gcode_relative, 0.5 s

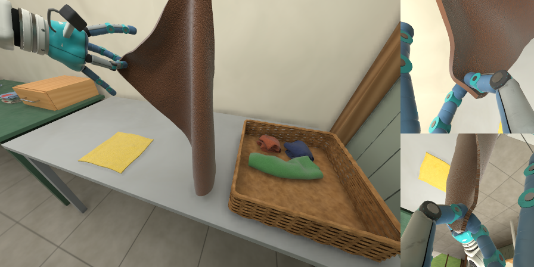R 508 21 594, 5 31 -95, -88 47 10, 0, tips 0 -9 121, 83 0 119, 0 3 117, -75 0 122. L 535 212 439, 70 -58 -42, -71 -63 -31, 0, tips 0 5 120, 76 0 122, 0 -6 120, -84 0 118. Base. Head 3 35. Camera 164 4 502, 81 4 -58, 5 -100 0

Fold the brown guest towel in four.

T1 G91 G1 X-16.5 Y3.8 Z-10.7 A-0.5 B-4.3 C6.5 S0.0
T2 G91 G1 X-18.4 Y31.5 Z34.1 A11.8 B4.9 C-4.7 S0.0
